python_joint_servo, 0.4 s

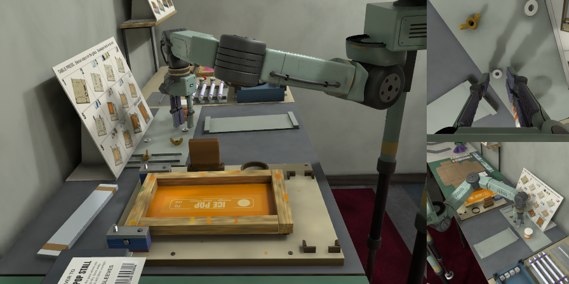R joints -31 107 91 96 73 87 -124, 725 -168 38, 0 0 -100, 86 -51 1, 33. Torso joints 586. Base. Camera 529 888 454, 9 -90 -42, -100 -7 -7
arm.servo_j([-0.535, 1.870, 1.585, 1.676, 1.277, 1.521, -2.172])
arm.gripper.move(0.033)
torso.move(0.586)
base.move(0.000, 0.000, 0.000)

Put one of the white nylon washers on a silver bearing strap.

arm.servo_j([-0.541, 1.860, 1.597, 1.688, 1.289, 1.506, -2.174])
